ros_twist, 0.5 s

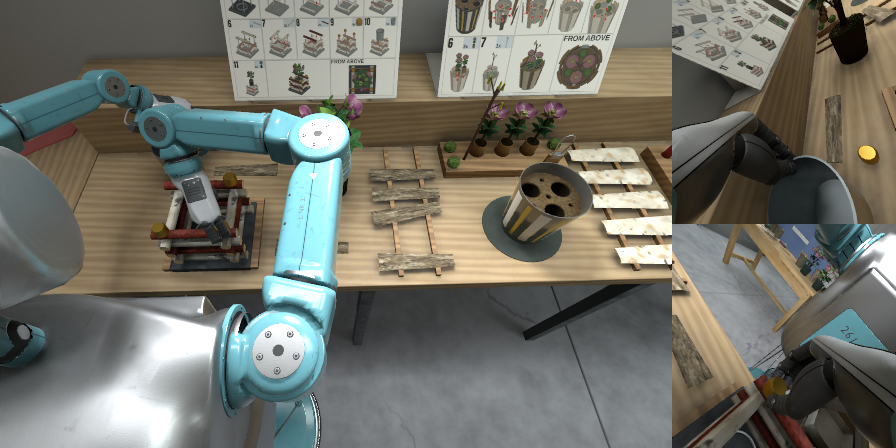R 354 -67 164, 1 0 -100, -95 -30 0, 19, tips 15 26 124, 25 61 125, 7 59 125. L 667 70 121, 0 0 -100, -64 77 0, 0, tips 14 -40 124, 21 -50 125, 2 -51 124. Base. Camera -15 -300 787, 51 -1 -86, -3 -100 -1

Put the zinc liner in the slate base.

right_twist: {linear: {x: 0.007, y: -0.004, z: -0.001}, angular: {x: 0.01, y: 0.01, z: -0.75}}
right_gripper: {position: 0.000}
right_thumb: {thumb_x: 0.001, thumb_y: 0.006, thumb_z: -0.004}
right_index: {index_x: -0.001, index_y: -0.007, index_z: -0.003}
right_middle: {middle_x: -0.001, middle_y: -0.001, middle_z: -0.001}
left_twist: {linear: {x: 0.000, y: 0.000, z: 0.000}, angular: {x: 0.00, y: 0.00, z: 0.00}}
left_gripper: {position: 0.000}
left_thumb: {thumb_x: 0.001, thumb_y: -0.002, thumb_z: -0.002}
left_index: {index_x: 0.000, index_y: 0.000, index_z: 0.000}
left_middle: {middle_x: 0.000, middle_y: 0.000, middle_z: 0.000}
cmd_vel: {linear: {x: 0.000, y: 0.000}, angular: {z: 0.000}}
